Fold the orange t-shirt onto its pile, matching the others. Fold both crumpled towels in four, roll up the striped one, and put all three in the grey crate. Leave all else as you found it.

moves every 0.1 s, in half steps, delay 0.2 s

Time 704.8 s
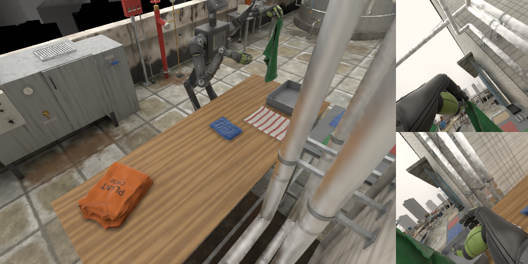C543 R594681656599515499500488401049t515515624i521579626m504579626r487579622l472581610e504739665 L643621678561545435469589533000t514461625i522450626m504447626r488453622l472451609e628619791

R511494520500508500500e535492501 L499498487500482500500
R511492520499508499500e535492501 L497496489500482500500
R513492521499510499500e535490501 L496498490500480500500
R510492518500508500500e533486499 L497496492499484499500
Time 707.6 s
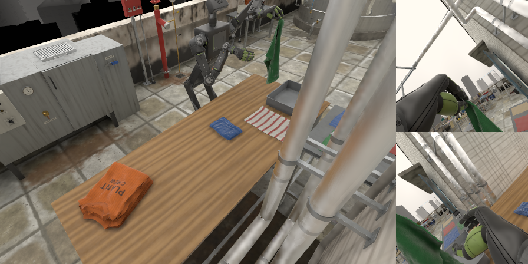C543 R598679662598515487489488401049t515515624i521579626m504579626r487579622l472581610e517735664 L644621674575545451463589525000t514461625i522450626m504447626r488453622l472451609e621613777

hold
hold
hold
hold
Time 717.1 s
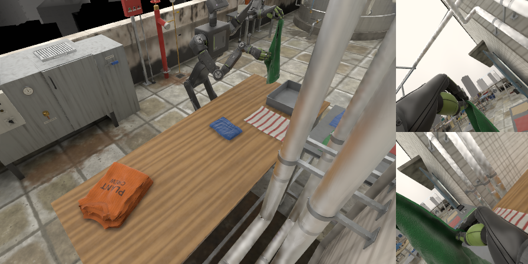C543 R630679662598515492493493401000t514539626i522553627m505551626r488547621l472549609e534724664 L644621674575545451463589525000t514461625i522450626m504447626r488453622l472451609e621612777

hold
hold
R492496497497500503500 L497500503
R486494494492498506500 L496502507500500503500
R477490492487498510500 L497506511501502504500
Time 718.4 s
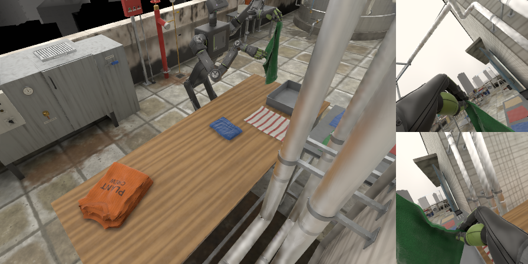C543 R620676657593535489501468405000t514539626i521553627m505551626r488547621l472549609e528718653 L644627680570551450457586528000t514461625i522450626m504447626r488453622l472451609e624615783

R475486489483498517500 L494514514504502504500
R475484489482498518500 L496514513501502504500e503504514
R475482492480496517500 L496516513501502504500e504504513
R476484493482496516500 L496516513503502506500e506506511
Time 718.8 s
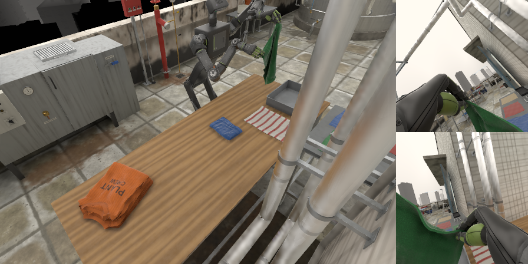C543 R615674654588545486508456410000t514539626i521553626m505551626r488547621l472549609e525713646 L643630682567554450455584531000t514461625i522450626m504447626r488453622l472451609e625617786

R476484493483498517500 L494518511503502506500e507506510
R476482493483498517500 L493518510501502504500
R476482493482498516500 L492518511501502504500
R477482494482496516500 L492516511503502506500
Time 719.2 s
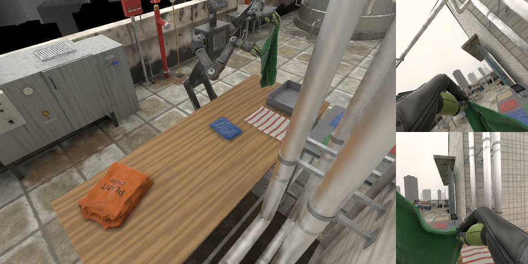C543 R609671652582554480517444419000t513539626i521553626m505551626r488547621l472549609e522705640 L642635685564558450453582533000t514461625i522450626m504447626r488453622l472451609e627618789

R477482494483496517500 L493516510503502506500
R477480494483498517500 L493518510501502504500
R479480496482498516500 L493520510501502504500
R479482496482496516500 L493520510501502504500
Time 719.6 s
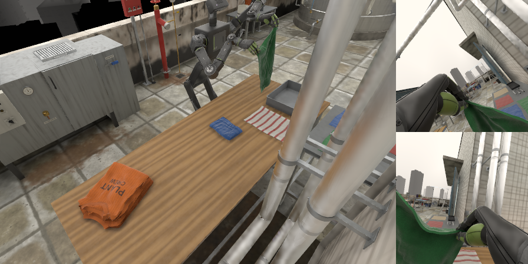C543 R604668650575561474526437427000t513539626i521553626m505552626r488547621l472549609e519699636 L641640687561561449450579535000t514461625i522450626m504447626r488453622l472451609e628620791

R479482496482496516500e486466483 L492520509503502506500
R480480497483498517500 L489520509503502506500e501502507
R482480499483498517500 L490520510501502504500e503502506
R482480499482496516500 L492518509501502504500e504504504
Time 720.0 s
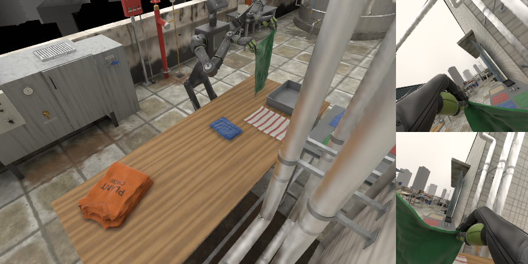C543 R600664649567566466536431437000t513540626i521553626m505552626r488547621l472549609e517692633 L640645689558564449448577537000t514461625i522450626m504447626r488453622l472451609e629621792

R482480499482496516500 L490522507503502506500
R483478500483498517500 L489522506503502506500
R483478503483498517500 L489522506503502503500
R484480501482496516500 L489522506503502503500
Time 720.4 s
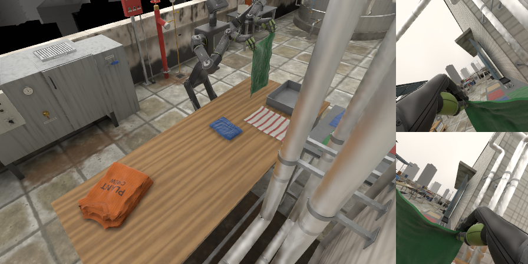C543 R596660648560569458546428448000t513540626i521553626m505552626r488547621l472549609e515685630 L638650690555567449446574539000t514461625i522450626m504447626r488453622l472451609e630623793

R484480501482496516500 L487522504501502504500
R484482501486498514500 L489518503501502504500
R489488500490498510500 L492512503501502504500
R494492500
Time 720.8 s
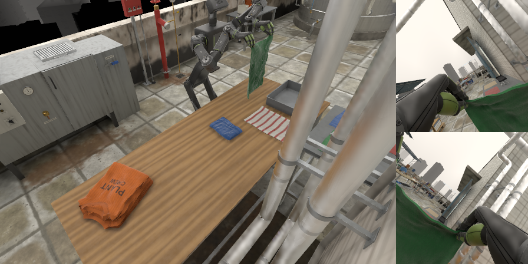C543 R593657648552570451556428458000t513540626i521552626m505552626r488547621l472549609e515679629 L636655691552569450444572541000t514461625i522450626m504447626r488453622l472451609e631624792

R496496501499500501500
R497498503
hold
hold
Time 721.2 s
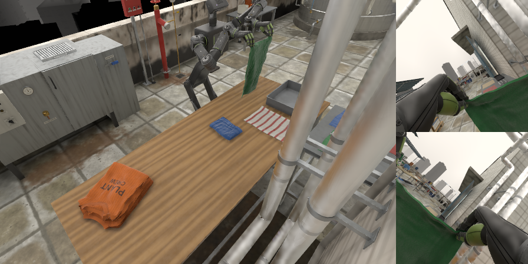C543 R593656648551570449558429460000t513540626i521552626m505552626r488547621l472549609e514678629 L635656691551570449444571542000t514461625i522450626m504447626r488453622l472451609e631624792

hold
hold
R497496503
hold
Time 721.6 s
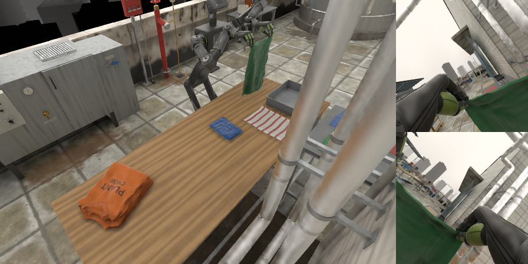C543 R593656648551570449558429460000t513540626i521552626m505552626r488547621l472549609e515678629 L635656691551570449444571542000t514461625i522450626m504447626r488453622l472451609e631624792

hold
hold
hold
B497500500
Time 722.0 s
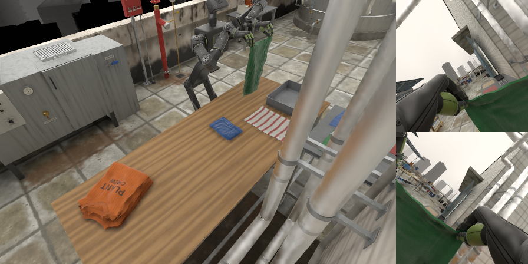C543 R593656648551570449558429460000t513540626i521552626m505552626r488547621l472549609e515678629 L635656691551570449444571542000t514461625i522450626m504447626r488453622l472451609e631624792

B486500500
B471500500
B457500500
B448500501
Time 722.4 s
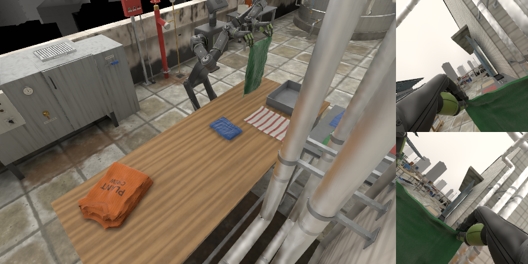C543 R590657651550570450558429459000t513540626i521552626m505552626r488547621l472549609e511678633 L633657694551570450443571542000t514461625i522450626m504447626r488453622l472451609e627624797

B445499501
B450499500
B460500500
B474500500
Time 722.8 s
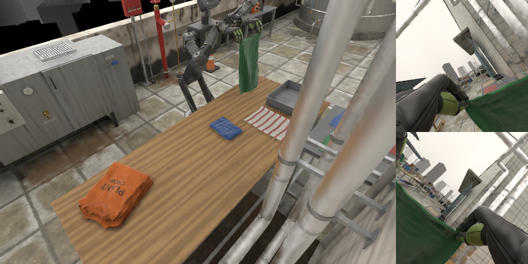C543 R573655669551569449557428461000t513540626i521552626m505552626r488547621l472549609e499678646 L615655711551569449444572541000t514461625i522450626m504447626r488453622l472451609e614624810

B489500500
hold
hold
hold
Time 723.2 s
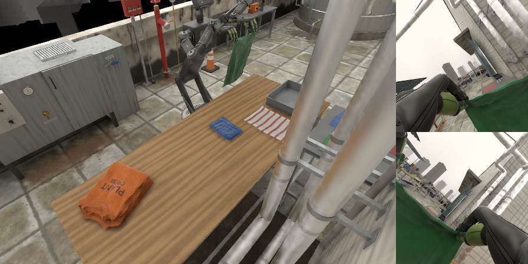C543 R567656674551570449558429460000t513540626i521552626m505552626r488547621l472549609e489678654 L610656716551570450444571542000t514461625i522450626m504447626r488453622l472451609e606625817

hold
hold
hold
hold
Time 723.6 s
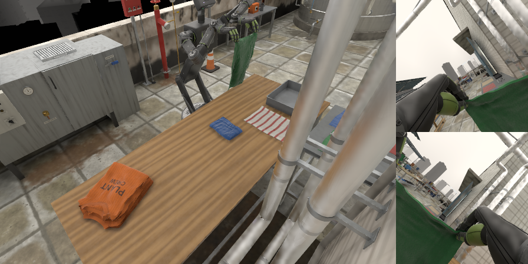C543 R567656673551570449558429460000t513540626i521552626m505552626r488547621l472549609e490678654 L610656716551570450444571542000t514461625i522450626m504447626r488453622l472451609e606624818

hold
hold
hold
hold
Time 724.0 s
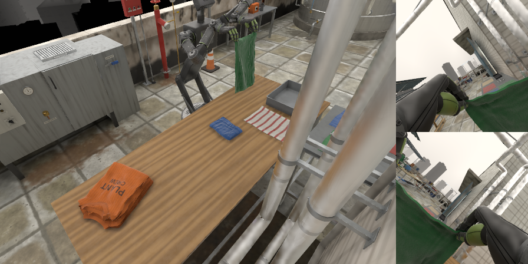C543 R567656673551570450558429460000t513540626i521552626m505552626r488547621l472549609e490678654 L610656716551570450444571542000t514461625i522450626m504447626r488453622l472451609e606624818

hold
hold
hold
R499498501
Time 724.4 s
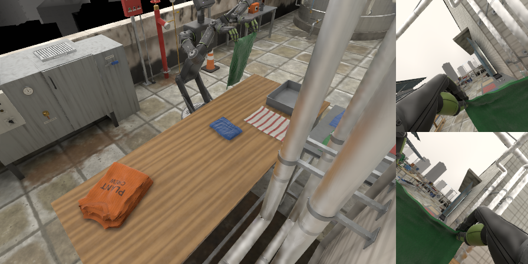C543 R567656674551570449558429460000t513540626i521552626m505552626r488547621l472549609e490678654 L610656716551570450444571542000t514461625i522450626m504447626r488453622l472451609e606624818

hold
hold
hold
hold
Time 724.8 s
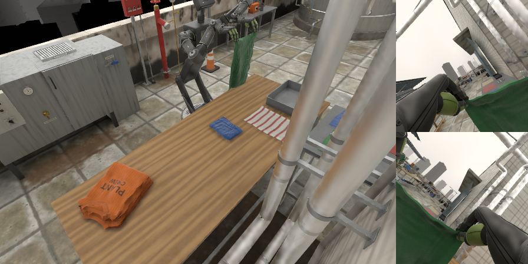C543 R567656674551570450558429460000t513540626i521552626m505552626r488547621l472549609e490678654 L610656716551570450444571542000t514461625i522450626m504447626r488453622l472451609e606624818

hold
hold
hold
hold
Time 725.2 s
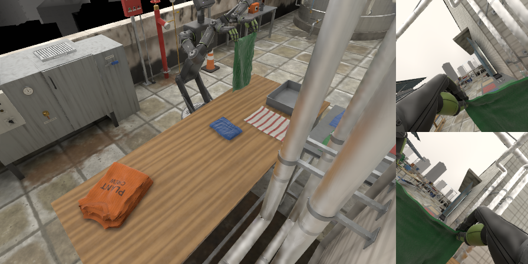C543 R567656674551570450558429460000t513540626i521552626m505552626r488547621l472549609e490678654 L610656716551570450444571542000t514461625i522450626m504447626r488453622l472451609e606624818

hold
hold
hold
hold
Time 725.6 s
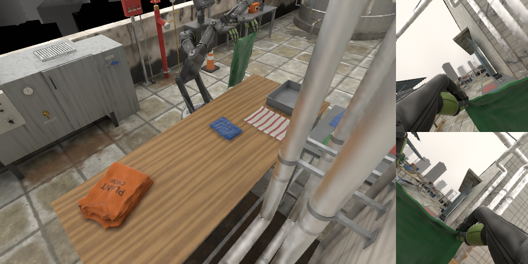C543 R567656674551570450558429460000t513540626i521552626m505552626r488547621l472549609e490678654 L610656716551570450444571542000t514461625i522450626m504447626r488453622l472451609e606624818

hold
hold
hold
hold
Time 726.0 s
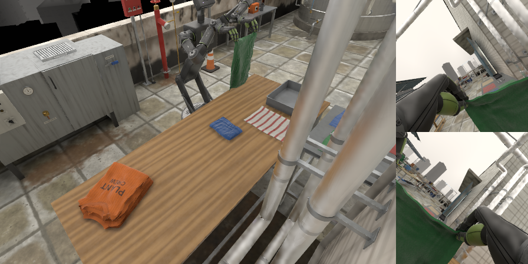C543 R567656674551570450558429460000t513540626i521552626m505552626r488547621l472549609e490678654 L610656716551570450444571542000t514461625i522450626m504447626r488453622l472451609e606624818

hold
hold
hold
hold
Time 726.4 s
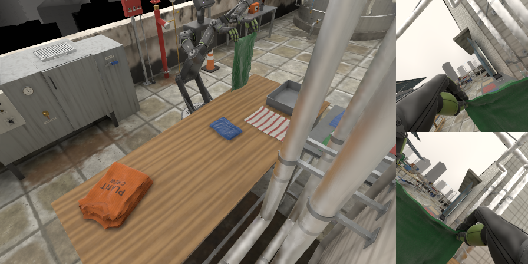C543 R567656674551570450558429460000t513540626i521552626m505552626r488547621l472549609e490678654 L610656716551570450444571542000t514461625i522450626m504447626r488453622l472451609e606624818

hold
hold
hold
hold
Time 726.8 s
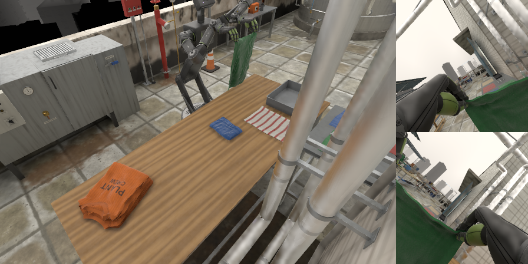C543 R567656674551570450558429460000t513540626i521552626m505552626r488547621l472549609e490678654 L610656716551570450444571542000t514461625i522450626m504447626r488453622l472451609e606624818

hold
hold
hold
hold
